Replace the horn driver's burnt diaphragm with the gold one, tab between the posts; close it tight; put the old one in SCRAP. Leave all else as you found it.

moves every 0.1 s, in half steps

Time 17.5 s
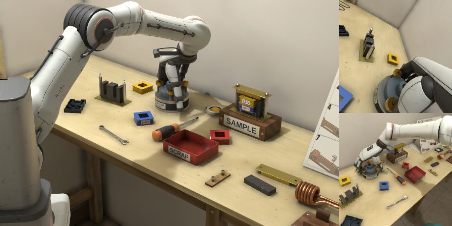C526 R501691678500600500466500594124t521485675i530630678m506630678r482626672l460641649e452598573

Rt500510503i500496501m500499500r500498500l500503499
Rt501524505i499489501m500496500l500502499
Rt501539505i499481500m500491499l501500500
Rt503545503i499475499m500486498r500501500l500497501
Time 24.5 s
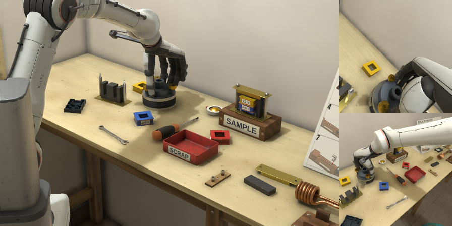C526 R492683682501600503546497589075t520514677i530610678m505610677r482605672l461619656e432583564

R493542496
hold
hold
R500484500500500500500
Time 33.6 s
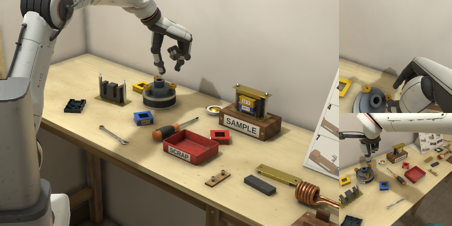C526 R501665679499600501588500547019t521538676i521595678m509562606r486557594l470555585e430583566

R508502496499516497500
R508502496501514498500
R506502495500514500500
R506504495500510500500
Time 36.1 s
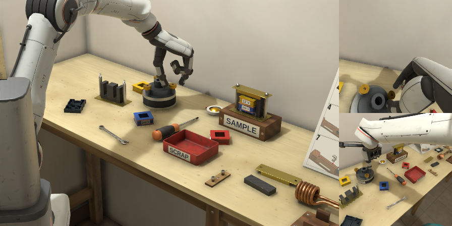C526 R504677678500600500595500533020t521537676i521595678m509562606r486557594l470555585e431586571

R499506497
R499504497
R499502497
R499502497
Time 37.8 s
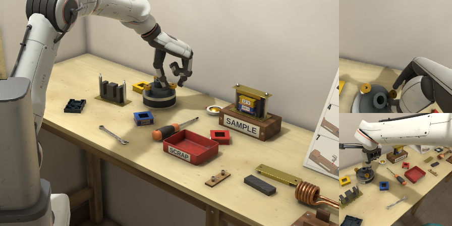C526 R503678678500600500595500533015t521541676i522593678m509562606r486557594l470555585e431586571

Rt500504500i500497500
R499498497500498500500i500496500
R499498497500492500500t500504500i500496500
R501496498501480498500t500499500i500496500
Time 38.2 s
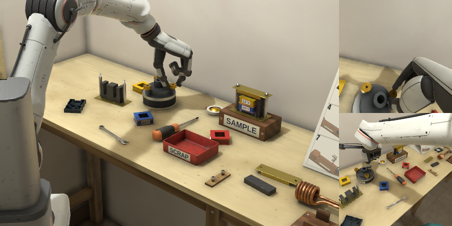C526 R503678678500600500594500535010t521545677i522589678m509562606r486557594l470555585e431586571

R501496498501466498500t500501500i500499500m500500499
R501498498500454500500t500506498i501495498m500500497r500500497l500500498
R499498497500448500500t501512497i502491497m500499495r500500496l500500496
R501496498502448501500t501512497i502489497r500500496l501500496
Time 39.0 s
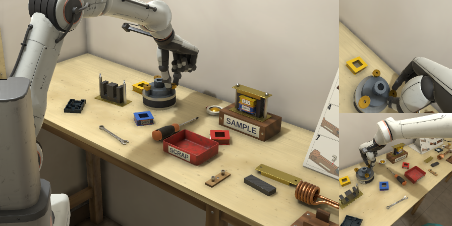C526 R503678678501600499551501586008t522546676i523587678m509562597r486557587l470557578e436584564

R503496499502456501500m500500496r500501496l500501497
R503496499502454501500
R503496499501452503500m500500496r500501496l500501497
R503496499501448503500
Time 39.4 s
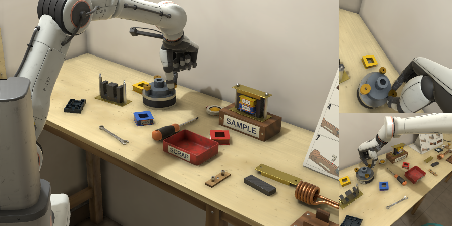C526 R503678678501600499518501598008t522546677i523587678m509562593r486558582l470558574e441586565

R500496500502442501500m500501497r499502498l500501498
R500496500502440501500
R502496501501442503500i501490497m500502498r499502499l500501499
R503496499499446502500
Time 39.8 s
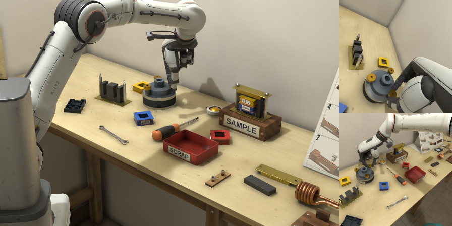C526 R503678678501600500475500597009t523545677i523587678m510563590r486560580l469559573e449594570

R500496500499456502500
R500496500499470502500
R501496498499484502500
hold
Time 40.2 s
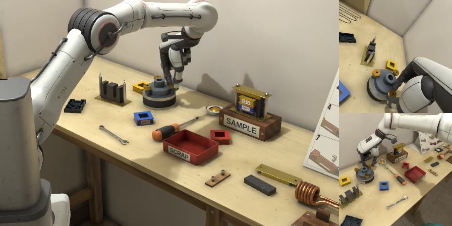C526 R503678678501600500452501588009t523545677i522587678m510564589r486560580l469560572e454601575

hold
R498496499502508501500t499509498i501493498
R498496499502520501500t500502499i500498499
R498494499500542500500t500499500i500501500
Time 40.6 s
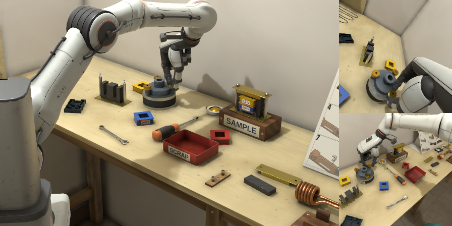C526 R503678678500600500458500591010t522545677i522587678m510564589r486560580l469560572e453599573

R498494499500562500500i500502500
R497494497502564501500t501499500i500503500
R497494497503560499500t501498500i500503500
R497496497501558498500t501496500i500503500
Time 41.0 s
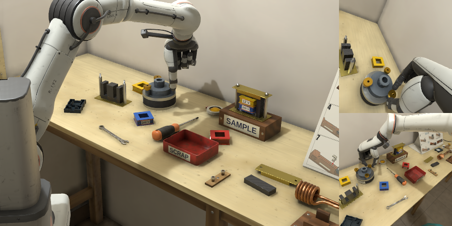C526 R503678678499600500503500600013t523543677i522590677m510564589r486560580l469560572e444589567

R497496497501554498500m500500501r500500501l500500501
R496496499501548498500t499497500i499502500m500499507r500498506l500499502
R496496499499544497500t499499500m499499508r500498505l501497507
R496498499499544497500m499499505r500498509l501498505
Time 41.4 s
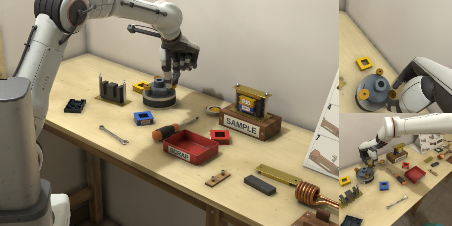C526 R503678678499600500540501592018t522539677i522593678m509563595r486559584l468558575e438584564

R498498499501544498500t499500500m500498506r500499507l501498507
R499498497499544497500m500498506r500499507l501499506
R498498499499544497500i500500501m500498506r500500503l501498504
R498498499499544497500m500500503r500500502l501500502
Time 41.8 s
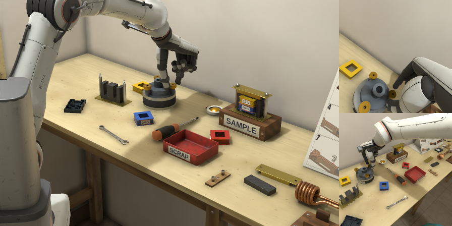C526 R503677678499600500568500573017t521539677i522594678m509560601r486557593l469556583e434583564

R498498499498548499500m500501503r500500501l501500502
R499498497498558499500
R501500498499554497500i500499499m499501503
R498502499499540497500
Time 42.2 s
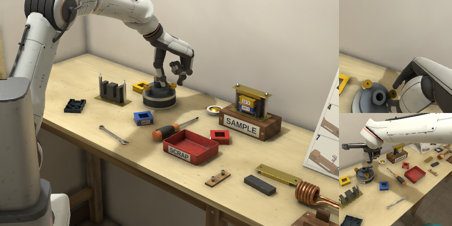C526 R503678678499600501591500541018t521539677i522594679m509561604r486557594l470556585e431585569

R498500499498522499500
R501500498498510499500
hold
R499498497
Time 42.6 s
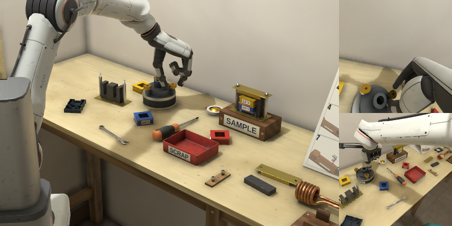C526 R503678678500600500595500531018t521539677i522594678m508561605r486557594l470556585e431586571

Rt500501500i499501500
Rt500506500i500496500
R499498497500498500500
Rt500505500
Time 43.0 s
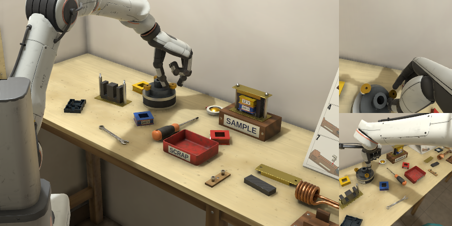C526 R503678678500600500595500532012t522543677i522591678m508561605r486557594l470556585e431586571

R499498496500498500500t500505500i501496500
Rt499500500i501496500
R501498498500498500500i500496500
R501498498500488500500t500504499i500498499l500500499
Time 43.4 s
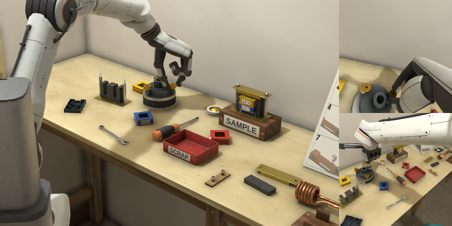C526 R503678678500600500594500533010t521544677i523588678m508561605r486557594l470556585e431586571

R499498497501474498500t501510497i500494498m500500497r500500497l500500497
R499496497501462498500t501515496i500490497m501499495r500500496l501500496
R499496497500452500500i501489497m501500495r500500496l501501496
R501496498500448500500m500500495r500500496l501501496
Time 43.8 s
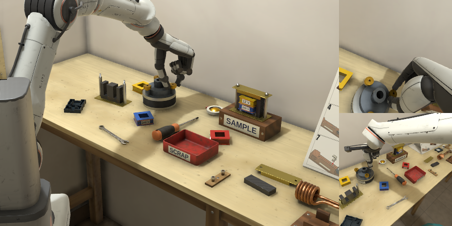C526 R503678678501600499582500558007t522547676i522588678m509561601r486557590l470556581e432584567

R501496498502448501500m500500495r500500496l501501496
R501496498502452501500m500500496r500501496
R501496498502454501500m500500496r500501496l500501497
R501496498502454501500m500500496r500501496l500501497
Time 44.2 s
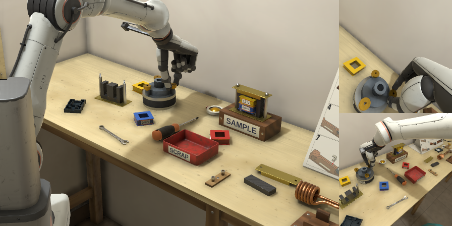C526 R503678678501600498555501583007t522546677i522588678m509562596r486558585l470557577e435583564

R501496498502454501500
R501496498501454503500m500500496r500501497l500501497
R501496498501454503500
R500496500501452503500m500501497r499502498l500501498
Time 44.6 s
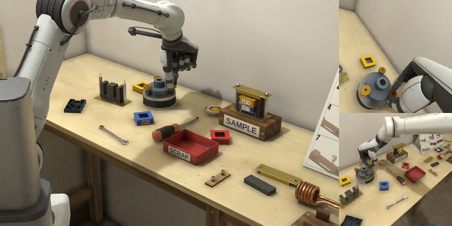C526 R503678678501600499523501597007t522547677i522588678m509562591r486558581l469559573e440586565

R500496500501446503500
R499496497502440501500m500502498r499502499
R498496499502440501500
R498496499501442503500
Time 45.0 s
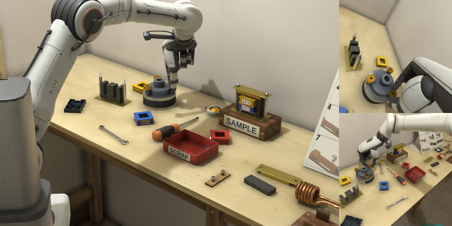C526 R503678678502600500480501598008t522546677i522588678m510564589r486560580l469559572e447592569

R498496499499450504500
R498496499499462502500
R498496499499476502500
hold
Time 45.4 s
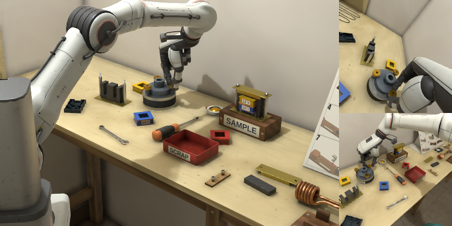C526 R503678678501600500453501588008t522546677i522588678m510564589r486560580l469559572e454600574

hold
hold
R498496499500508500500t500506498i501495498
R498496499500520500500t501500500i500499500
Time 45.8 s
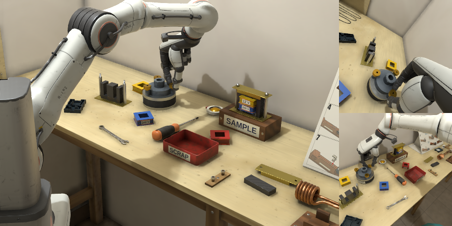C526 R503678678500600500454501589009t522546677i522588678m510564589r486560580l469559572e454600574

R498494499500540500500t500499500i500501500
R499494497502560501500t500499500i499502500
R497494497502566501500t500499500i499503500
R497494497503562499500t501498500i500503500
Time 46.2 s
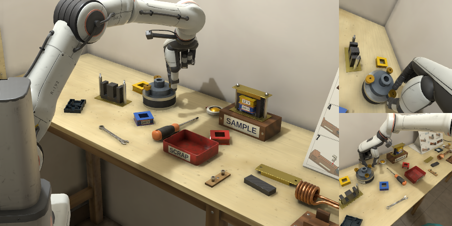C526 R503678678499600499492501600012t522543677i522590678m510564589r486560580l469559572e446591568

R499496497501558498500t500494500i500505500m500498506r500499502l501498504
R499496497501552498500t500495500i500503500m500499506r500497509l500498505
R496496499501548498500t499497500m499498511l501498508
R496496499499544497500m499500507r500499504l501499506
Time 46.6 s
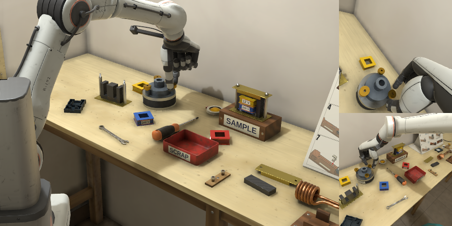C526 R503677678499600500532500595019t522538677i522594678m509562595r486558587l469557578e439585564

R496498499499544497500r500500503l500500504
R498498499499544497500m500500503r500500503l500500502
R499498497499544497500m500500503r500499504l500500503
R498498499499544497500m500500503r500500503l501499503
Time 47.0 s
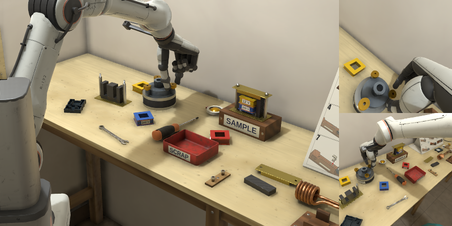C526 R503678678499600500562501579018t521538677i522595678m509561601r486557591l469556582e434583564

R498498499499544497500m500500503r500500503
R498498499499550497500m500500503
R499498497499558497500
R501498498499554497500
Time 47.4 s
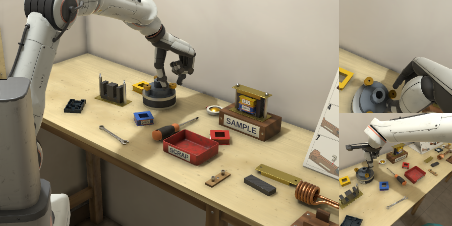C526 R503677678499600500587500550018t521538677i522595678m509561605r486557594l470556585e432584567

R501502498499540497500
R501502498498522499500
R499500497498508499500
hold
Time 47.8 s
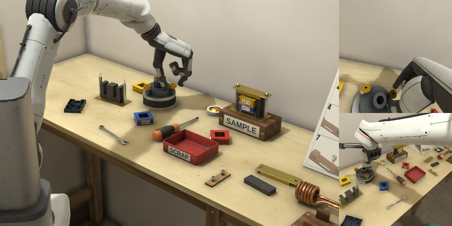C526 R503678678500600500595500532018t521538677i522595678m509561605r486557594l470556585e431586571

R499498497
hold
hold
Rt500505500i499497500
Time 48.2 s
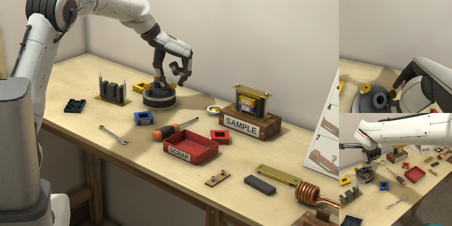C526 R503678678500600500595500532018t521538677i522595678m509561605r486557594l470556585e431586571

Rt500506500i500496500
R499498497500498500500t500506500i500495500
Rt500505500i500495500
R499496497500498500500t500505500i500495500
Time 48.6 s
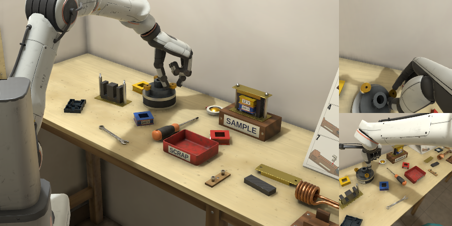C526 R503678678500600500594500533009t521545677i522589678m509561605r486557594l470556585e431586571

R501496498500496500500t500500499i500495500
R501498498500484500500t500504499i500497499
R501498498500470500500t501509498i501493498m500500498r500500497l501500498
R499496497502458501500t501514496i502490496m500500495r500500496l501500496
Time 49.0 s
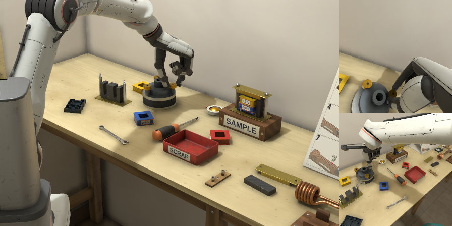C526 R503678678500600499588500548008t522545677i522588678m509562604r486557592l470556584e432585569

R499498497502448501500t501514496i502489497r500500496
R499496497502446501500t500514496i502488496m500500495r500500496l501501496
R501496498502450501500i502487497m500500496r500500496l501501496
R501496498502454501500m500500496r500501496
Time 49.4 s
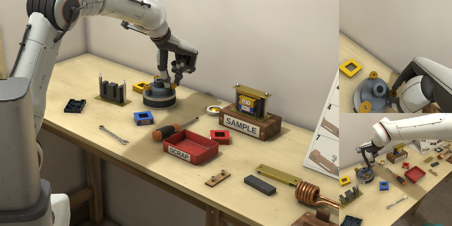C526 R503678678500600499563501578007t522547677i522588678m509562598r486557587l470557578e434583565

R501496498502454501500m500500496r500501496l500501497
R501496498502454501500m500500496r500501496l500501497
R501496498502456501500m500500496r500501496l500501497
R501496498502454501500m500500496r500501496l500501497
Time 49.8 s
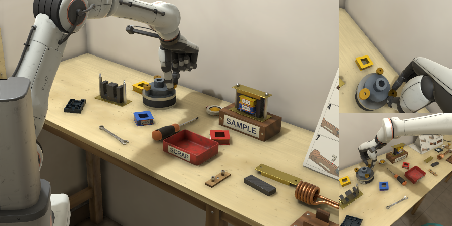C526 R503678678501600499533501594007t522546677i522587678m509562593r486558582l470558575e438584564

R499496497502454501500
R501496498501448503500m500501497r499502498l500501498
R500496500501442503500
R501496498501440503500
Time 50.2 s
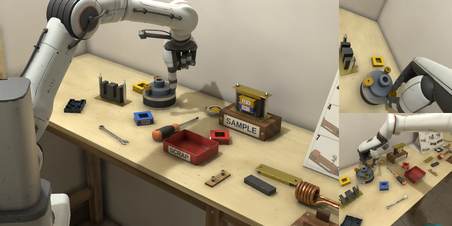C526 R503678678501600500493501600008t522546677i522587678m509563589r486560580l469559572e444589567

R499496497499442502500m500501499r500502499
R499498497499444502500
R499498497499454502500
R499496497499466502500
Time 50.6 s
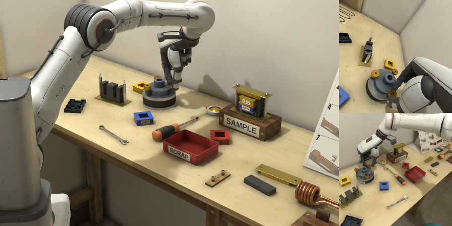C526 R503678678501600500456501590008t522546677i522587678m509564589r486561579l469559572e452598573

R499496497499482502500
hold
hold
R498498499499508502500t500510497i501490497
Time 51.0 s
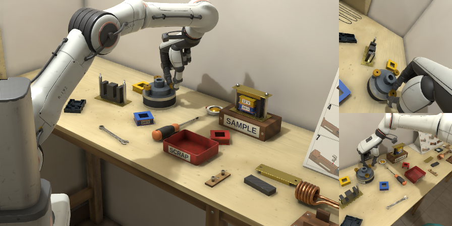C526 R503678678500600500453500588008t522546677i522588678m509564589r486561579l469559572e454601574

R498496499500520500500t500504499i500496499
R499496497500542500500t500499500i500501500
R499494497500560500500i500502500
R499494497503564499500t501499500i500502500
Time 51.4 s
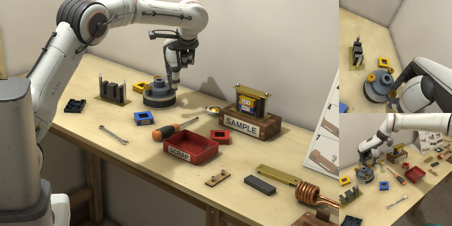C526 R503678678499600499486501599011t521544677i522590679m509564589r486561579l469559572e449593570

R498494499503562499500t501498500i500502500
R497494497501558498500t501495500i500504500m500499502r500499501l500499501
R497496497499552497500t500494500i499504500m500498507r500498506l500498505
R496496499501548496500t499496500m500499506r500498505
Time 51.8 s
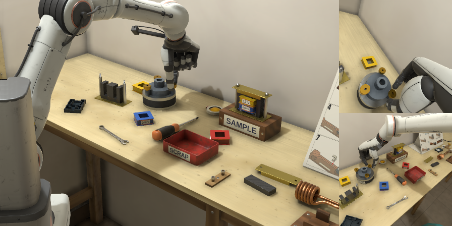C526 R503677678499600499528501596018t522539677i522594679m510562593r486559583l469557575e440586565

R498498499501544496500m499499510r500498509l501498508
R496498499499544497500m499500506r500500506l501499505
R498498499499544497500m499501506r499500505l500500504
R498498499501544498500m500500503r500500503l501500502
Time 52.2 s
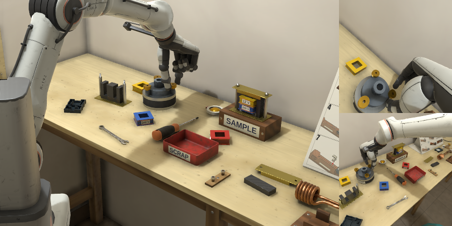C526 R503678678499600500558500581019t521538677i521595679m509562601r486559590l469556582e435583564

R498496499501544498500m500500503r500500503l501500502
R499498497498544499500m500500503r500499502l501500502
R498498499498550499500m500500503r500499502l500500502
R498498499499558497500l500499501
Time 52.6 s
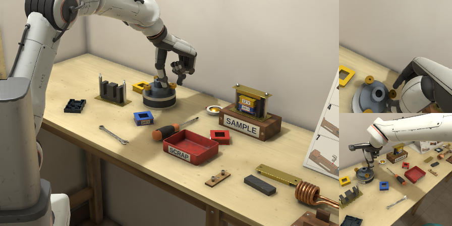C526 R503677678499600501584501555019t521538677i521595679m509561604r486557593l469556584e432584566

R498498499499552497500
R498502499497540497500
R501502498496524499500m500501501
hold
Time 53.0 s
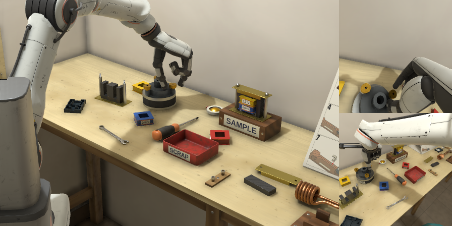C526 R503678678500600500595500532019t521538677i521595679m509562605r486557594l469555584e431586571

hold
hold
Rt500502500i500497500
Rt500506500i500493500
Ri500493500
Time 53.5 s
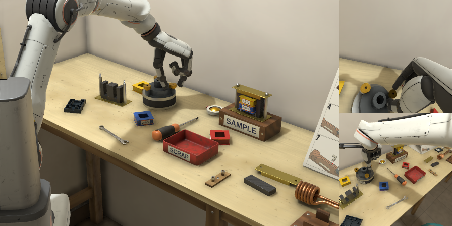C526 R503678678500600499595500532013t521542677i522591679m509562606r486557594l469555584e431587571

R499498497500498500500t500505500i500492500
Rt500505500i501492500
R499498497500498500500t500501500i501496499
R499498497502496501500t500505498i501492497m500500499r500500499
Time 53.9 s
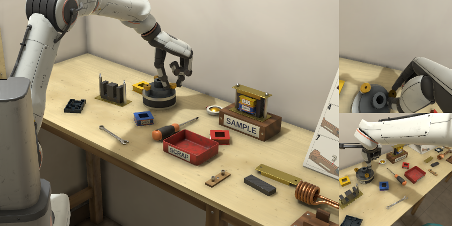C526 R503678678500600499594500534009t521544677i522587679m509562606r486557593l469555584e431586571

R499498497503484499500t501510497i502488496m500499495r500500496l501501497
R499496497501468498500t501514496i502485495l501501496
R499496497500456500500m500500495r500500496
R499498497500450500500m500500495r500500496l501501496
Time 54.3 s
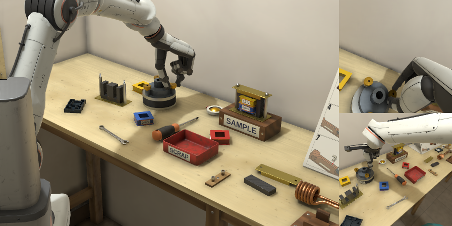C526 R503678678500600499582500557008t522545677i522586678m509562600r486557589l470556580e432584568

R499496497502448501500t501512497r500500496
R497496497502450501500m500500496r500501496l501501497
R499496497502454501500m500500496r500501496l500501497
R499496496502456501500
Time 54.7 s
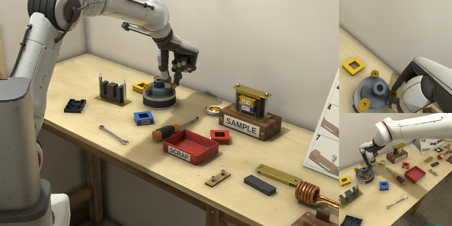C526 R503678678501600499556500583008t522545677i522586678m509562595r486558584l470558576e434583564

R499496496502456501500m500500496r499501496l500501497
R499496497501456503500m500500496l500501497
R499496497501454503500
R499496497501452503500m500501497r500502498
